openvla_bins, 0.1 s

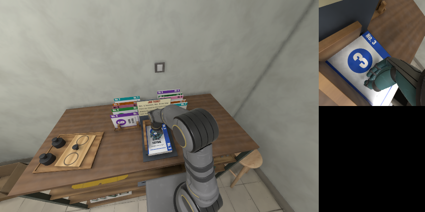R -41 204 707, -56 68 48, 81 33 48, 8, tips 12 27 104, 18 49 105, 4 48 104. Base. Camera 695, 0 -74 -67

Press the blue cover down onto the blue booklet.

129 120 122 128 127 127 54 128 128 128 128 128 128 128 128 128 128 128 128
